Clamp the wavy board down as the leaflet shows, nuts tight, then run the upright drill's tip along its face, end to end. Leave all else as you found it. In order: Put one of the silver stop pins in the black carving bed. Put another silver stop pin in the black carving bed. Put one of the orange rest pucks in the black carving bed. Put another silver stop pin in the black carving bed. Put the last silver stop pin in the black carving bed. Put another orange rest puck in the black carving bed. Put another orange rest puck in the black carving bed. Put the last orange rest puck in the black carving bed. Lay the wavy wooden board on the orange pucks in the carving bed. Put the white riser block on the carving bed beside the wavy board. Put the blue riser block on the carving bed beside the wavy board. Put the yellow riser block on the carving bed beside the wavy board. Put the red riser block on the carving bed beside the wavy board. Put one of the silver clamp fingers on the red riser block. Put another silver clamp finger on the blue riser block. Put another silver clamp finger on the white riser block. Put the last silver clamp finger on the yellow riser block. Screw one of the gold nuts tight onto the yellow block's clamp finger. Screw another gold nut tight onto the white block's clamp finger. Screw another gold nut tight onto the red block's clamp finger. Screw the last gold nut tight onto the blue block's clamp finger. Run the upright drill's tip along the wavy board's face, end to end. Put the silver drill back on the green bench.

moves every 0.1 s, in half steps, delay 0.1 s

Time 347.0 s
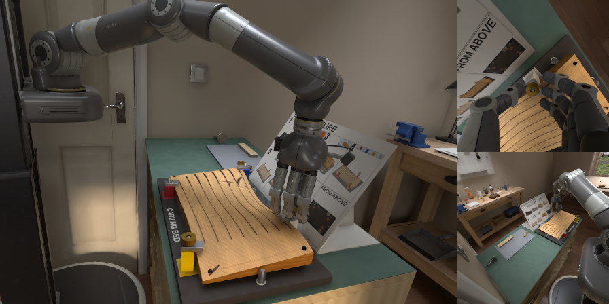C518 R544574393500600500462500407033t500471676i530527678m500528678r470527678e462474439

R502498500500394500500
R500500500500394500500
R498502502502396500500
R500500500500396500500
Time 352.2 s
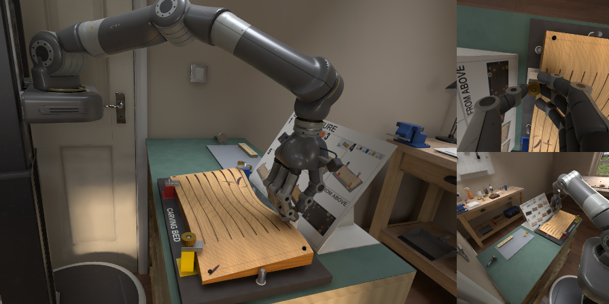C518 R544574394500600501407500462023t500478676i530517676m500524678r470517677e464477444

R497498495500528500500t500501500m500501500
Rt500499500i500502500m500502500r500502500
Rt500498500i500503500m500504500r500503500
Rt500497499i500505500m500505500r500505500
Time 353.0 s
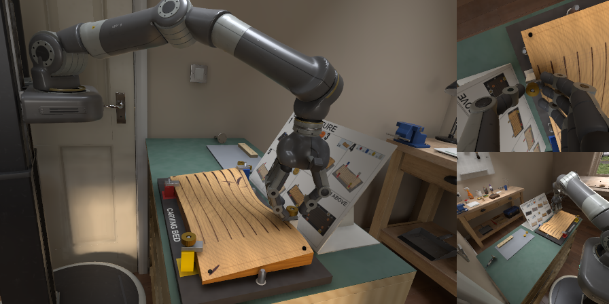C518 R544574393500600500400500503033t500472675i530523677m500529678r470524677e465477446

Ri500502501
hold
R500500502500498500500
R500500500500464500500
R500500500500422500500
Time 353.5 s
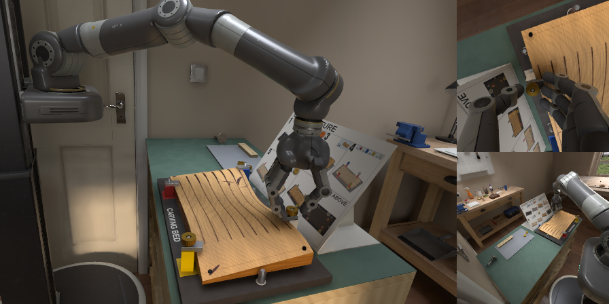C518 R544574393500600500400500503033t500471675i530527678m500527678r470526677e465477446

R500498498500400500500
R500498500500396500500
R500500500500394500500
R500500500500394500500
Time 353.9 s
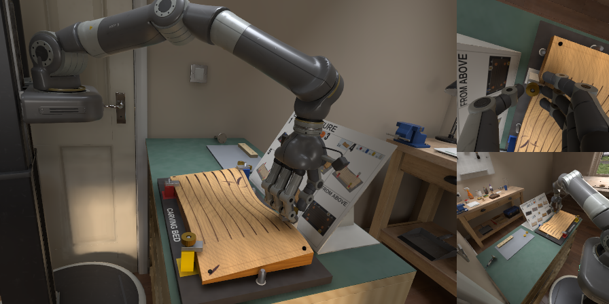C518 R544574393500600500421500439033t500471675i530527678m500527678r470526677e463476442

R500500498500396500500e488490474
R500500500500396500500
R500498500502396500500
R500500502502396500500
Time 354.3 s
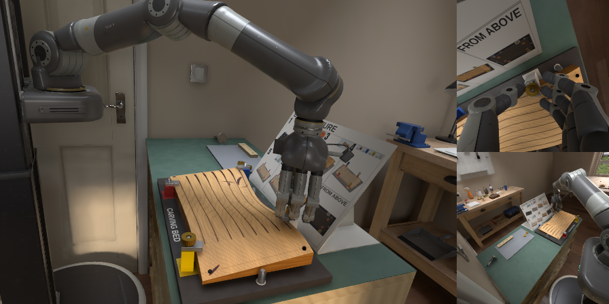C518 R544574393500600500490500401033t500471675i530527678m500527678r470526677e461474437

R502500502500396500500
R500500500500396500500
R500500500500396500500
R500500500500396500500
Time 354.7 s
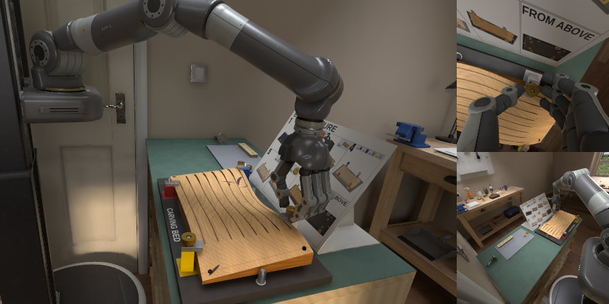C518 R544574393500600500565500424033t500471675i530527678m500527678r470526677e460474433

R500500502500394500500
R500500500500394500500
R498500502500396500500
R498498500500398500500
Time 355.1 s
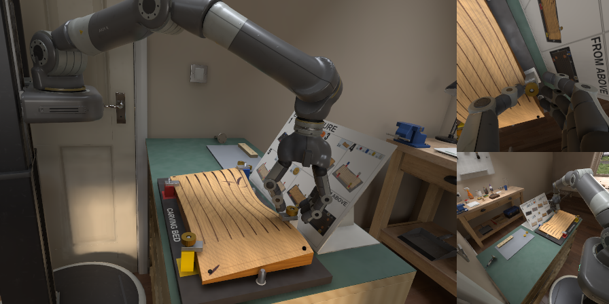C518 R544574393500600500600500494033t500471675i530527678m500527678r470526677e458473430

R500498502500400500500
R502498502500400500500
R505500503500400500500
R507500503500400500500
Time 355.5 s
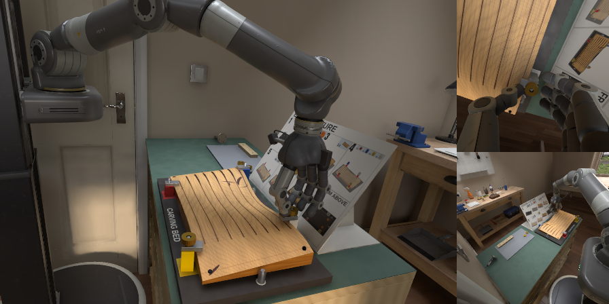C518 R544574394500600500581500559033t500471675i530527678m500527678r470526677e457473427

R507500503500402500500
R507500505500400500500
R507500505500400500500
R507502503500414500500t500499500i500495500m500496500r500496500
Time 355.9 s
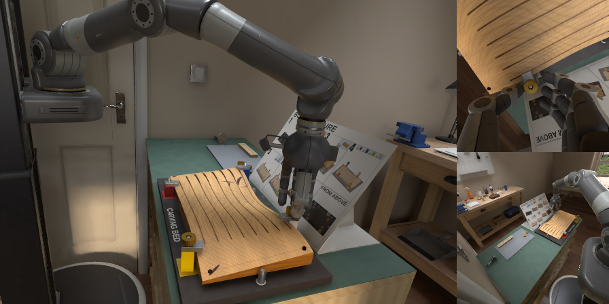C518 R546574394500600500508500600033t500470676i530527678m500527678r470526677e456475424

R504504499500452500500
R500506500500486500500i500495500m500496500
Ri500495500m500496500r500496500
Ri500495500m500496500
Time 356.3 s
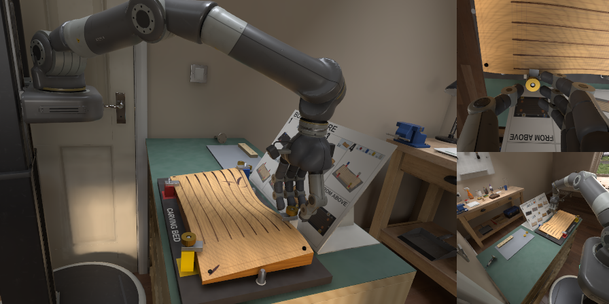C518 R547575395500600500468500595030t500470676i530522678m500523678r470523677e457478423

Ri500495500m500496500r500496501
Ri500495500m500496501r500496501
Ri500495500m500496500r500496500
Ri500495500m500495500r500494500
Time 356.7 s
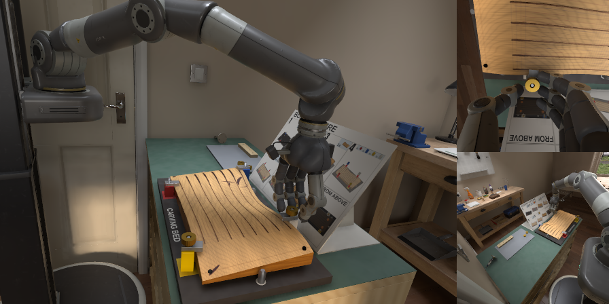C518 R547575395500600500468500595026t500470676i530517678m500519678r470519678e457477423

Ri500495500m500499500r500494500
Ri500495500r500495500
Ri500499500r500494500
Rr500494499
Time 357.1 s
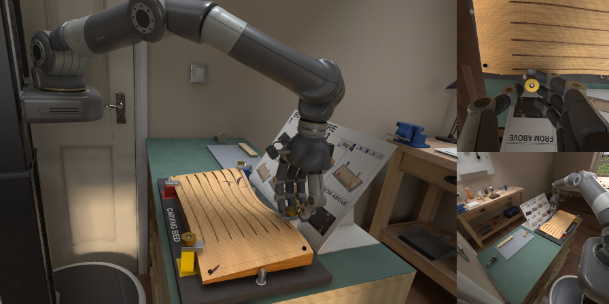C518 R547575395500600500468500595025t500470676i530512679m500518679r470513678e457477423

Rt500504499i500496498m500496499r500498499
Rt500513496i500491496m500491497r500495497
Rt500523492i500485494m500486494r500491495
R502500498500504500500t500525490i500483493m500484494r500489495
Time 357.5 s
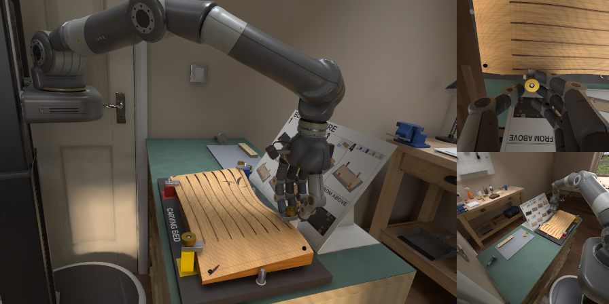C518 R547575395500600500468500595020t500473675i530511678m500516678r470508677e457477423

R501498496500518500500m500485494r500492496
R501498496498532500500t500521491i500480492m500483494r500494498
R499498496498536500500t500521491m500482493
R499498496500536498500
